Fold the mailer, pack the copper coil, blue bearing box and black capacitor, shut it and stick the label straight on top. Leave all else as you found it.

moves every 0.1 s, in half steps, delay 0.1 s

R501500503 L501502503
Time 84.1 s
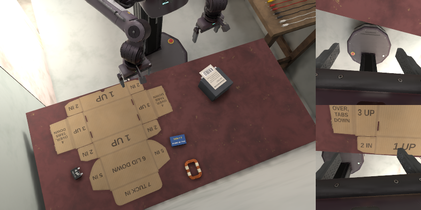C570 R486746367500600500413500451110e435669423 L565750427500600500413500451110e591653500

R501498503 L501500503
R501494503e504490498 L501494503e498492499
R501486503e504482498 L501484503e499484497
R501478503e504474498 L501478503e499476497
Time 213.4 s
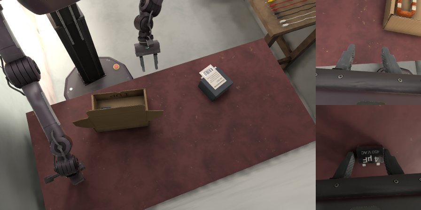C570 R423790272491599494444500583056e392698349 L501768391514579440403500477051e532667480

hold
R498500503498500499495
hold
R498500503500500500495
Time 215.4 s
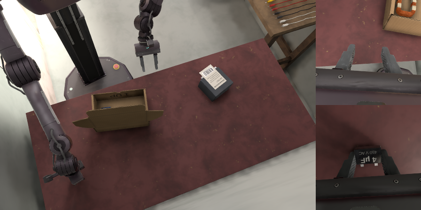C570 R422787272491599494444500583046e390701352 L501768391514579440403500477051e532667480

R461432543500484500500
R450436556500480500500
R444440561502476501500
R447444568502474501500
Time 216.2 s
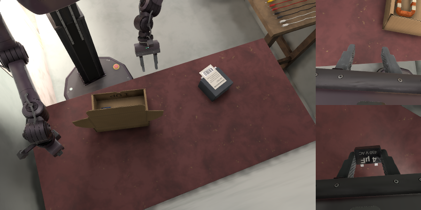C570 R406760296494599491421500561046e366720380 L501768391514579440403500477051e532667480

R505490603502474501500
R515494599501474498500e472504566
R526496597501472498500e473500557
R550502580502472501500e485498526
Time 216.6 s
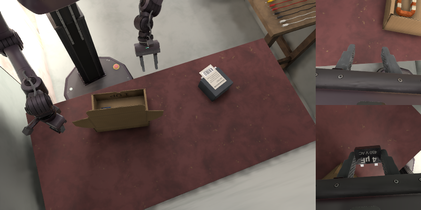C570 R407756318495599490410500544046e358721396 L501768391514579440403500477051e532667480

R574508558502472501500e504500493
R590512539501474498500
R596514529501474498500
R597514528500474500500
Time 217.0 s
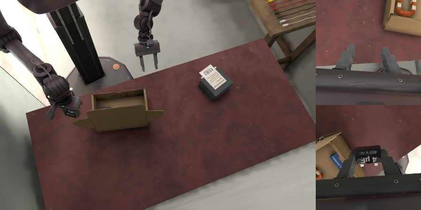C570 R422757332497599490403500524046e357721397 L501768391514579440403500477051e532667480

R596514529500474500500
R596514529499476497500
R596514529499476497500
R595516528501474498500
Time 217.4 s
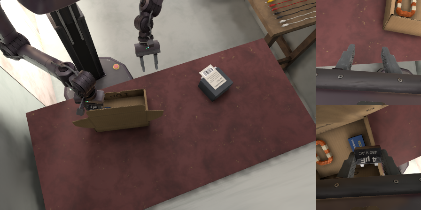C570 R444760338499599489400499505046e367722389 L501768391514579440403500477051e532667480

R592522524501474498500
R569546516499482497500
R537576506499490497500
R511592498
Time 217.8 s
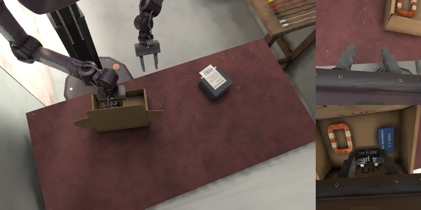C570 R464767344501599489401499487046e380720385 L501769391514579440403500477051e532667480

R501592496
R496576495
R496556495500500500510
R497530498
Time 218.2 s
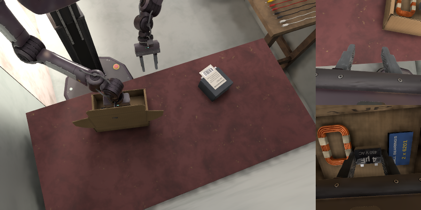C570 R466785343502599490401500486046e383719385 L501768391514579440403500477051e532667480

R497510501
hold
hold
hold
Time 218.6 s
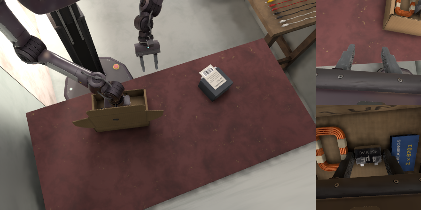C570 R466789342501599490401500486056e384719384 L501768391514579440403500477051e532667480

hold
hold
R497502498
hold
R498502499
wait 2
R498458506
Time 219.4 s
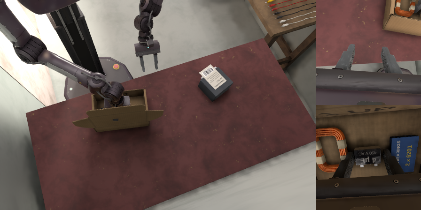C570 R466790342501599490401500486056e384719384 L501768391514579440403500477051e532667480

R495414511
R488402511498498499500
R477408506498494499500
R451430491497486498500
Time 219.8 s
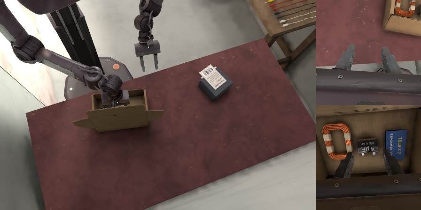C570 R465775344502599489401500485056e380720385 L501768391514579440403500477051e532667480

R423454474492478497497
R409476467489472495500
R407490463489470495500
R406496460489470495500
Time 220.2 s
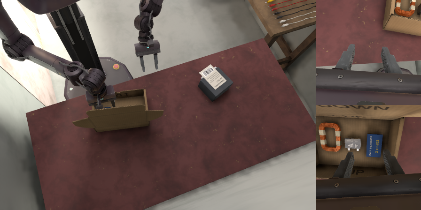C570 R451763339507599485405502470056e368722390 L501768391514579440403500477051e532667480

R410496458489470495500
R412498455489470495500
R413502450489470495500
R418506442489470495500
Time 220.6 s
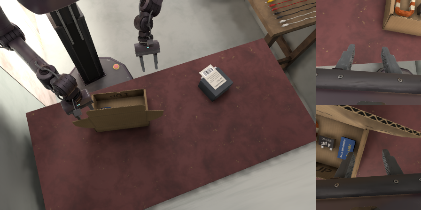C570 R431762329516597479415503448053e359721403 L501768391514579440403500477051e532667480

R424510434489470495497
R430512426489470495500e574502495
R440514428489474495500e564502463
R463510455494484498500
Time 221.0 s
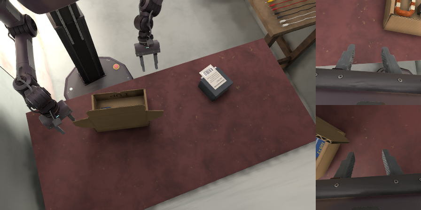C570 R415763315525594476429501429053e372721410 L501768391514579440403500477051e532667480

hold
hold
hold
hold
